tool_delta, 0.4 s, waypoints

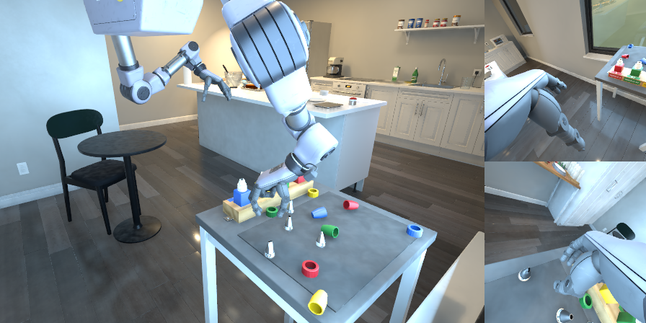R 74 396 646, -1 100 2, -97 -1 24, 40, tips 15 19 124, 23 74 125, 5 74 125, -11 40 66, -27 37 59. L -117 201 1298, 9 95 -31, -98 3 -19, 96, tips 15 12 123, 26 -105 124, 5 -106 125, -16 -106 122, -40 -102 103. Base. Camera 1347, 0 37 93, 100 -1 0

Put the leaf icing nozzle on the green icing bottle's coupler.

R555485524501501496501t500500500i500500499m500501500r500500500l500500500 L500500500500500500500 B500500500
